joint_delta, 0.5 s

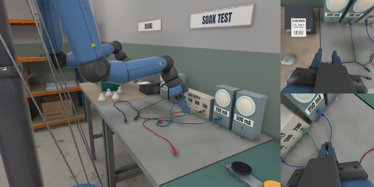R joints -11 6 87 -20 -77 53, 542 -199 74, 33 -28 -90, -64 -77 0, 10. L joints 5 -7 110 9 -76 -18, 497 219 134, 47 -11 -87, -23 -97 0, 35. Torso joints 770. Base. Camera 11 -802 392, 43 85 -29, 89 -46 -2

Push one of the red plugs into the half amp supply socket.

R477540448562571313490 L499500500499500501500 B500500500
